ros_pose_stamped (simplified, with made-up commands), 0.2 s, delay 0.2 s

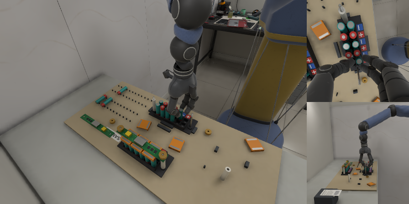R 727 -432 87, -8 2 -100, -91 40 8, 17, tips 0 -21 177, 15 21 178, -15 16 177. Base. Camera 1147 -312 529, -64 -37 -67, -46 88 -5
pose: {position: {x: 0.7273, y: -0.4322, z: 0.0869}, orientation: {x: 0.547, y: -0.836, z: -0.029, w: 0.028}}
gripper: {position: 0.0168}
thumb: {thumb_x: 0.0000, thumb_y: -0.0209, thumb_z: 0.1767}
index: {index_x: 0.0152, index_y: 0.0206, index_z: 0.1785}
middle: {middle_x: -0.0152, middle_y: 0.0164, middle_z: 0.1772}
base: {forward: 0.0000, left: 0.0000, turn_left: 0.000}

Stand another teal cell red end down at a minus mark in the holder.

pose: {position: {x: 0.7267, y: -0.4317, z: 0.1066}, orientation: {x: 0.547, y: -0.836, z: -0.029, w: 0.028}}
gripper: {position: 0.0169}
thumb: {thumb_x: 0.0000, thumb_y: -0.0210, thumb_z: 0.1767}
index: {index_x: 0.0152, index_y: 0.0197, index_z: 0.1783}
middle: {middle_x: -0.0152, middle_y: 0.0184, middle_z: 0.1782}
